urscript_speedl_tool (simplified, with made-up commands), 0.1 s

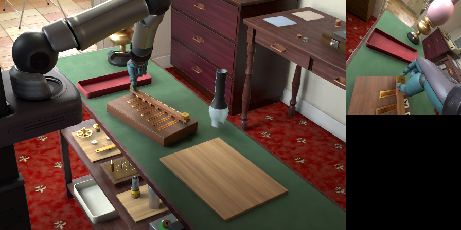R -133 857 1665, 0 100 -1, -22 1 97, 10, tips 15 29 124, 15 62 125, 7 45 62, -10 43 56, -22 42 51. Base. Camera 940, 1 51 86, 100 -2 0

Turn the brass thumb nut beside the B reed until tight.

speedl(in_tool([0.000, 0.000, 0.000, 0.00, 0.00, 0.00]), a=5)
rq_move(255)
set_thumb([0.000, 0.000, 0.000])
set_index([0.000, 0.000, 0.000])
set_middle([0.000, 0.000, 0.000])
set_ring([0.000, 0.000, 0.000])
set_little([0.000, 0.000, 0.000])
set_base([0.000, 0.000, 0.00])
